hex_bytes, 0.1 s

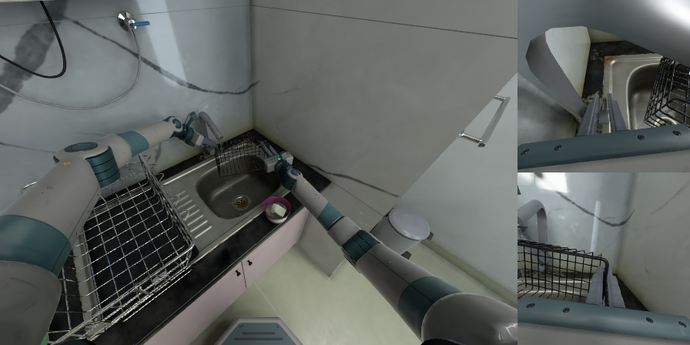R 22 559 729, -43 0 90, 90 0 43, 5. L -229 594 777, 46 71 53, 75 0 -66, 18. Base. Head 0 46. Camera 1530, 0 72 69, 100 0 0

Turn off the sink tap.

800800800800800800FFF800800800800800800DCC800800800800800
